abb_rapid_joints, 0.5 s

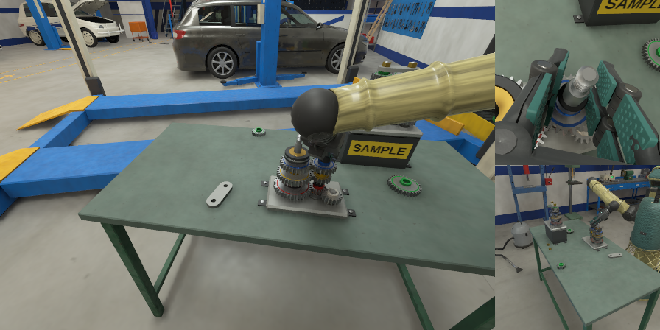R joints 153 52 44 137 -103 -93 -63, 589 -326 179, 53 -52 -67, -71 -71 0, 29. Torso joints 398. Base. Head -11 35. Camera 136 -18 484, 80 -16 -58, -20 -98 0
MoveAbsJ [153.2,51.8,44.0,137.4,-102.9,-92.7,-63.5], vmax, fine, tool0;
g_MoveTo 29.1;
Set_torso [398.3];
Set_base [0.0,0.0,0.0];
Set_head [-11.3,35.2];

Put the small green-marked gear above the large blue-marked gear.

MoveAbsJ [154.1,51.7,44.3,137.0,-101.9,-92.9,-64.2], vmax, fine, tool0;
g_MoveTo 50.7;
